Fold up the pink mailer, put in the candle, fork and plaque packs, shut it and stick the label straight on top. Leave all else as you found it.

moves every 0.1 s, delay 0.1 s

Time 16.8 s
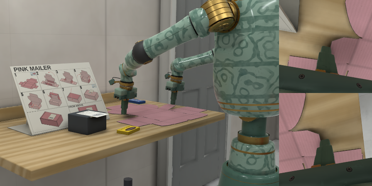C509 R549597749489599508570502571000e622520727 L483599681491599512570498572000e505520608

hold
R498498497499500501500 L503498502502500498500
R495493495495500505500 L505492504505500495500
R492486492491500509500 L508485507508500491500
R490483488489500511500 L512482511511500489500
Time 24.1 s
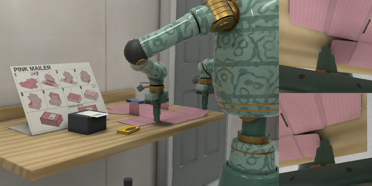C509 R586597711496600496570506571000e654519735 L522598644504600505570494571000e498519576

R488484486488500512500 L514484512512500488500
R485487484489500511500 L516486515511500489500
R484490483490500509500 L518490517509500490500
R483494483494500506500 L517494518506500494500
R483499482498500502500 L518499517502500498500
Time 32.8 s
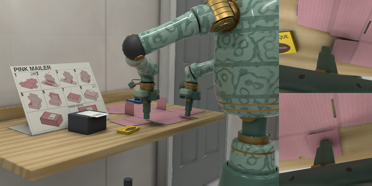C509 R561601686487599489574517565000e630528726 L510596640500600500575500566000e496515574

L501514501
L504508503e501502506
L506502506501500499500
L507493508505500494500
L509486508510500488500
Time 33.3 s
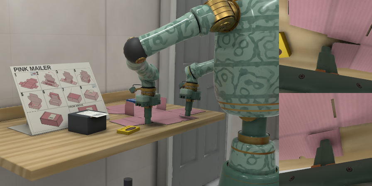C509 R561601686487599489574517565000e630528725 L511600642501600501575498566000e497517576

L512484510512500486500
L514483512511500487500
L516482514510500489500
L516482514508500491500
L517489515505500494500
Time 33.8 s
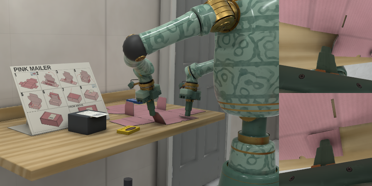C509 R561601686487599489574517565000e630528725 L518591647522595520571470563000e497515569

L518498516
L519506517499500501500
L517511515496500504500
L515514514495500506500
L513516513495500507500
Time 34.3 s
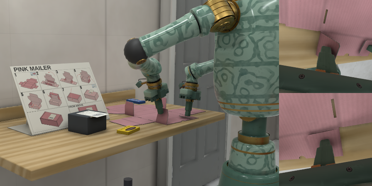C509 R561601686487599489574517565000e630528725 L527593656522596519572471563000e498518577

L511518510495500506500
L508519507495500505500
L505517504497500503500
L503513502
L501507501
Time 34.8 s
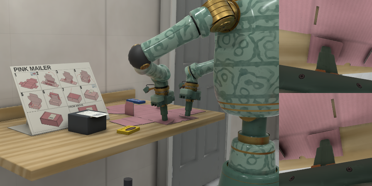C509 R561601686487599489574517565000e630528725 L532601660513598512574482565000e501524589

hold
hold
R496493497 L503492503
R493479495498500501500 L506477504501500498500
R486465497499500502500 L507461500501500499500
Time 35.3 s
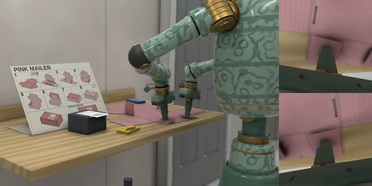C509 R560599686487599489574517565000e629528726 L533599661513598512574482565000e501524589

R480463500501500501500 L506455489500500501500
R468475507505500499500 L501461473497500504500
R457491516508501497500 L497476460495500505500
R453503518509501496500 L499503460496500503500
R455512515510500496540 L502526469498500501500
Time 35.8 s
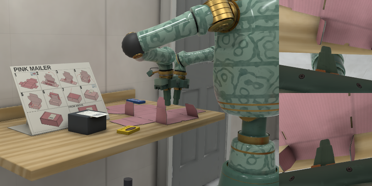C509 R544587689489599496575511566000e616520724 L534582649508599509574488566000e496513583

R461521510509500496540 L503534483
R469527506508500497540 L500529494
R482527503505500499540 L500517499
R493523501502500501540
R499516500501500501527
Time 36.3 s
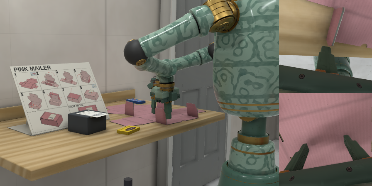C509 R527598693495600508575499566094e598522706 L534595643508599508574489566000e498519577

R501510500
R501508500
R501509500 L499500501
L496499505
L492497508
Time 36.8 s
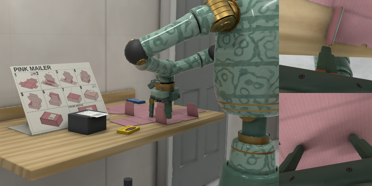C509 R527602693493599508575500566107e598524703 L535595643508599508574489566000e498519577

L492493508
L493490507
L493489508
L491489510
L489489512
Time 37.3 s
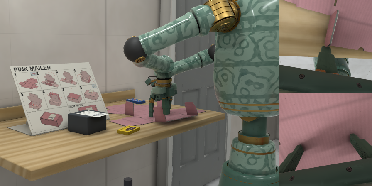C509 R527602693493599508575500566107e598524703 L532590646509599507574489566000e497517579

L487489514
L485490516
L483491518
L482494520
L481497521500500501500
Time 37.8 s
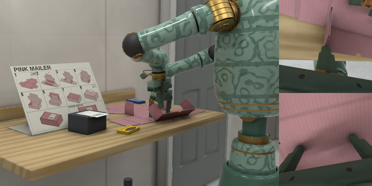C509 R527602693493599508575500566108e598524703 L526584653509599507574489566000e496513583

L480501522
L480505521
L483508517
L486510515
L488510513
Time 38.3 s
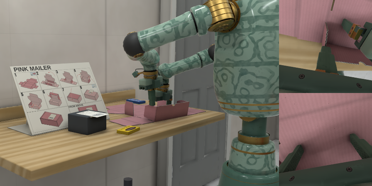C509 R527602693493599508575500566108e598524703 L516584664508599507574489566000e496513591

L489509511
L490499509
L488489512501500501500
L481484521503500503500
L474486529505499505500
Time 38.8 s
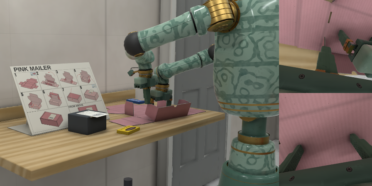C509 R527602693493599508575500566108e598524703 L511582670508599508575489566000e497512595

L469492536506499505500
L468497538507499506500
L467499538507499506500
L467499538507499506500
L466500539508499507500e513498529
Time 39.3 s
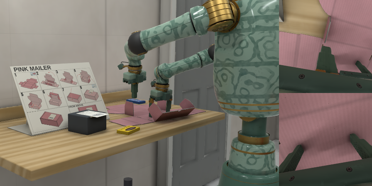C509 R527602693493599508575500566108e598524703 L494579689498598518575489566000e500512606

L467504538508499507500
L473516531506499505500
L480529523504499503500
L487530514
L493525507501500502500
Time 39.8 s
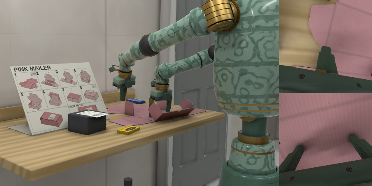C509 R527602693493599508575500566108e598524703 L480587705491596527574489566000e512514625

L497514503
hold
hold
L499501500
L500502500
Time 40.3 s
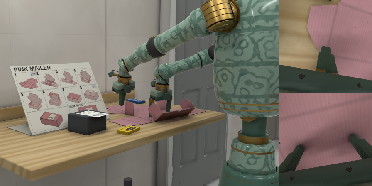C509 R527602693493599508575500566108e598524703 L479592706489595528575489566000e520515632

L505505496500501500500
L509507492
L509502491500501500500
L508494493
L507490493
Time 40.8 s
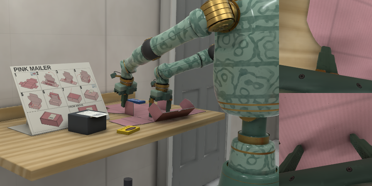C509 R527602693493599508575500566108e598524703 L482593703489595528575490565000e514518625

L506490492500500500500
L507489491501500500500
L509487489501500500500
L511489486e485493479
L514491483500500500500
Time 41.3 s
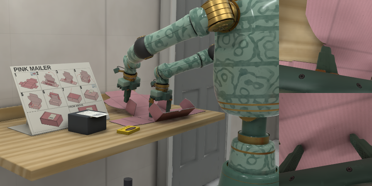C509 R527602693493599508575500566107e598524703 L486586699487594530575489565000e506516615

L516494480500500500500
L518496478500501500500
L519501477
L519505477500500500500
L518509479
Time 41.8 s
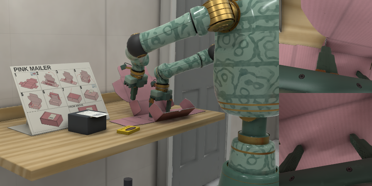C509 R527602693493599508575500566107e598524703 L495582689486593532576489564000e500514602

L515512482
L512513485500500499500
L510513488500500500500
L505510493
hold
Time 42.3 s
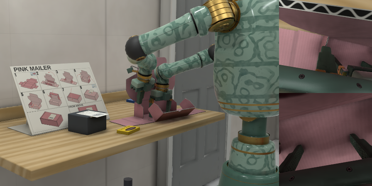C509 R527602693493599508575500566107e598524703 L502585681484593534576489564000e498516593

hold
R507498504504500501473
R513486507506500504500
R519470510509500507500e523486537
R524463511511500509500e525481538
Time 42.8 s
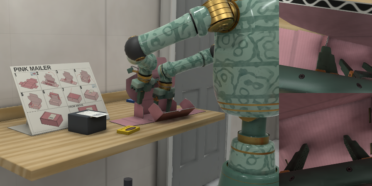C509 R530597695489598513575500566080e601524708 L502585681484593534576489564000e498516593

R529468511512500510500
R531476510513500511480
R532482510513500511500
R532486510513500511500
R533489510514500511500
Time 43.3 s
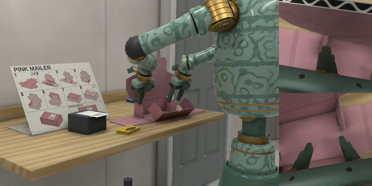C509 R546583700469588535575500566060e615517725 L502585681484593534576489564000e498516593

R531495509513500511500
R520514508510501508500e517512501
R508533508507501505500e506516494
R499536509e501514493
R494528510e498507495
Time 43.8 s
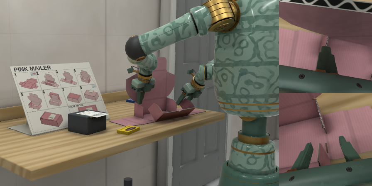C509 R556590705457575550575500566060e626522728 L502585681484593534576489564000e498516593

R489515514498500499500e496497499
R486505516497500498500e495491503
R485504520496500497500e494490504 L501508498
R485507519496500496500e493492502
R486509518497500496500e493495500
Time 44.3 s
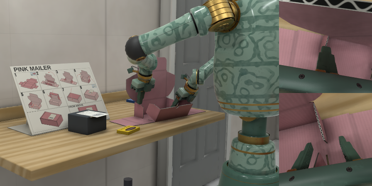C509 R549595713459579546575500566060e623521727 L502585681484593534576489564000e498516593

R487510514497499497500e493497498
R488511512e493500497
R490510510e494502496
R494507506
R497505504501501500460
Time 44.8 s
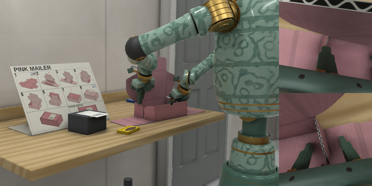C509 R543599719462582542575500566060e620519727 L502585681484593534576489564000e498516593

R499504502501500500460
R500503500501500501460
R500502500501500501479
hold
hold
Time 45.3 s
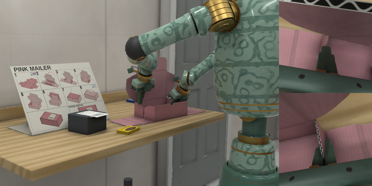C509 R543600720462582543575500566003e619520726 L502585681484593534576489564000e498516593

L500506498
L499496495
L496486490498500499500
L484484479496500498500e491483484
L473492466493500497500
L467501458489500495500
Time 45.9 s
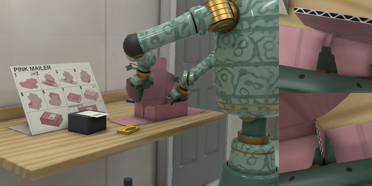C509 R543600720462582543575500566002e619520726 L499581676486594531575490565000e496512589

L466506457487500494500
L465508459486501494500
L466510460485501494500
L471520465487500495500
L479529473491500496500
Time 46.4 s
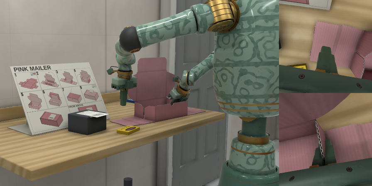C509 R543600720462582543575500566002e619520726 L482584653496599509575497566000e494508580

L489532485495500498500
L496528495
L500516500
L500505501
L500500500
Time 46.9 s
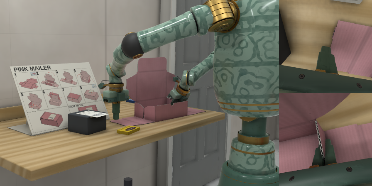C509 R543600720462582543575500566002e619520726 L476597646500600501575499566000e496513582

hold
L500501500
L500509499
L501516499
L502515499
L501510500
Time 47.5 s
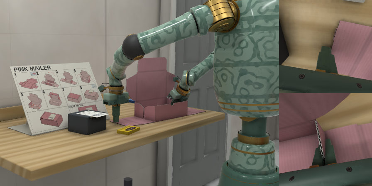C509 R543600720462582543575500566002e619520726 L476601645500600501575499566000e496515583

L503505502
L505501504
L506498505
L505493504
L503488504502500498500
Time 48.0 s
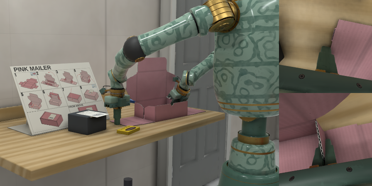C509 R543600720462582543575500566002e619520726 L477603646500600500575500566000e497516584

L503486503503500497500
L503491503
hold
hold
L505491505504501494500
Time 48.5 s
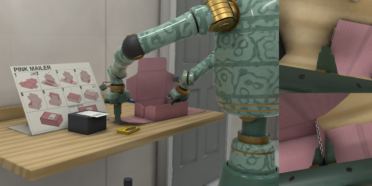C509 R543600720462582543575500566002e619520726 L478599646502600502575497566000e496514582

L508483508508501490500
L512481511511500488500
L515482513511500487500
L517484515511500487500
L519488517511500487500
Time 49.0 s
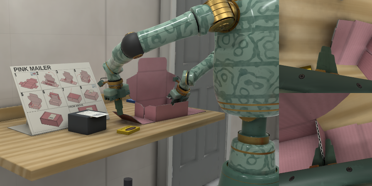C509 R543600720463582543576500565002e619520726 L481591650517597515573477564000e495513578

L520493517509500490500e501502500
L519499516506500494500
L513511511499500501500
L506524505493501508500
L501529501490500512500
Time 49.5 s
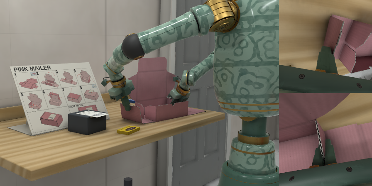C509 R543600720462582543575500566002e619519726 L490590657529592526569462561000e496515579

L500528499489500513500
L500522499488500514500
L500514500489500513500
L502507502493500509500
L502502503
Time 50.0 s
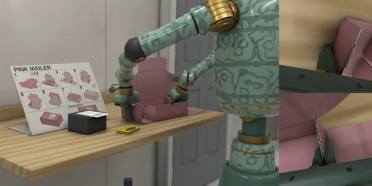C509 R543600720462582543575500566002e619519726 L490602657507600507575490565000e498517589

L502496502502500501500
L502491502505500501500
L503488502507500500500
L504485504509499499500
L505482505512499496500
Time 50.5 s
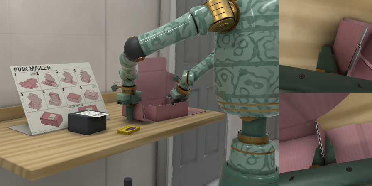C509 R543600720462582543575500566002e619519726 L491600658503599510575491565000e497516587

L507480507515499493500
R501502500501500500500 L511479509515499492500
L513478511514499492500
L514478512512498493500
L514479512510498495510
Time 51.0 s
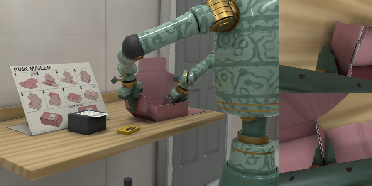C509 R543600720462582542575501566002e619519726 L495590662514593534571467562000e496515576

L516482514508498498500
L517486515505498501528e498496503
L516494514503499502500
L514501512502499502526
L514506511501499503500
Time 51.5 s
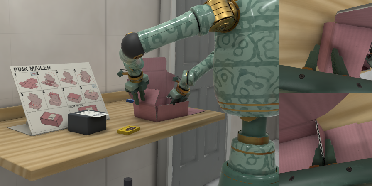C509 R543600720462582543575500566002e619519726 L503582670514588546569458559028e496513575

L514508512500499505500
L511512512498498510500
L507516511495498515500
L503518511495497518500
L498518510497497519500
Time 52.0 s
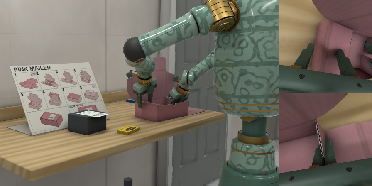C509 R543600720463582543575500566002e619519726 L509586676500590544572469562054e498518582

L495518508499498519500
L492517506501498518492
L491516503502499515500
L489515500502499513480
L490512498500499511500
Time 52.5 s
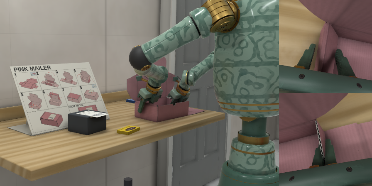C509 R543600720462582543575500566002e619519726 L507595680471585543576493565046e503526590

L491510497498499508486
L493511497498500505500
L495513498499500502493
L496515498
L497517499500501501500
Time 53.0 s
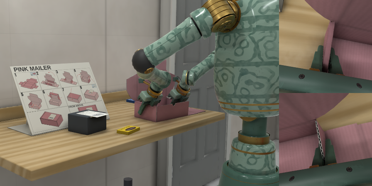C509 R543600720462582542575500566002e619519726 L504597679461582542575502566011e505528591

L497518499
L497518499
hold
L497517499500501502495
L497517499500501502495
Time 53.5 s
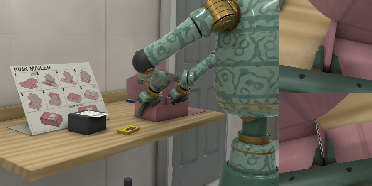C509 R543600720463582542575500566002e619519726 L504598679461582541575502566010e505529592

L497517499500501502495
hold
L497517499500502502510
L497517499500502502505
hold
hold
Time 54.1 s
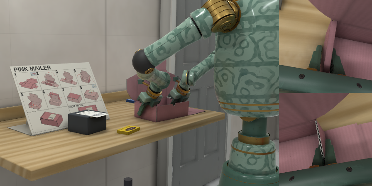C509 R543600720463583542575500566002e619519726 L504599679462583541575502566014e505528592

hold
L496515500
hold
hold
L496508500e502502500
L496502499
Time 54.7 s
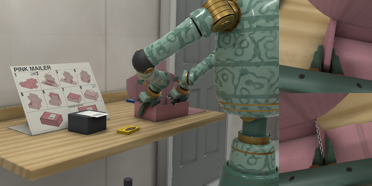C509 R543600720462582542575500566002e619519726 L504599679463584540576502565014e505528592

L496502500
L496504500502499503497
L497507500
L497510499501500502497
L497512499
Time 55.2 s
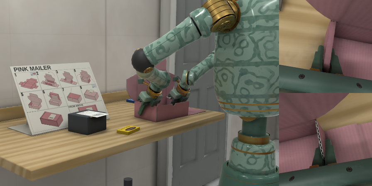C509 R543600720462582542575500566002e619519726 L504598679462583541576502565011e504528592

L497515499501500502497
L497516499
L497517499
L497517499
L497517499500501502495
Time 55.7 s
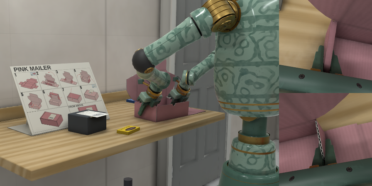C509 R543600720463582542575500566002e619519726 L504598679461582541575502566010e505528592

hold
L497517499500501502510
L497517499500501502505
hold
L497515500502500503500
